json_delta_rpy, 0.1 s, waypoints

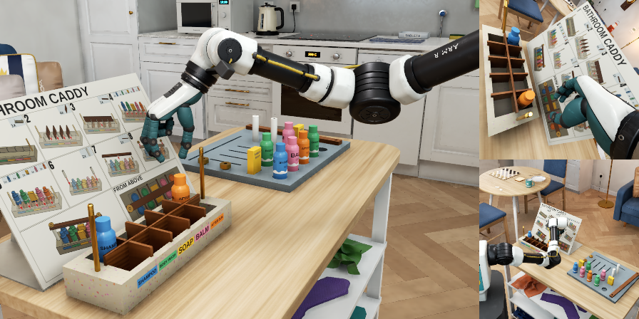R 528 -568 134, 0 0 -100, 100 -2 0, 29, tips 15 25 125, 24 68 125, 6 69 126, -10 40 66, -21 39 60. Base. Camera 723 336 429, -33 -89 -32, -94 35 -1

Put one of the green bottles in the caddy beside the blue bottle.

{"arm": {"position": {"x": 0.7, "y": 0.6, "z": 0.2}, "rotation": {"roll": 0.1, "pitch": 0.0, "yaw": -0.2}, "thumb": {"thumb_x": 0.0, "thumb_y": -0.7, "thumb_z": 0.0}, "index": {"index_x": 0.0, "index_y": -0.1, "index_z": 0.0}, "middle": {"middle_x": 0.0, "middle_y": -0.1, "middle_z": 0.0}, "ring": {"ring_x": -0.1, "ring_y": 0.0, "ring_z": -0.2}, "little": {"little_x": 0.3, "little_y": -0.1, "little_z": 0.1}}, "base": {"forward": 8.2, "left": 4.4, "turn_left": -3.4}}
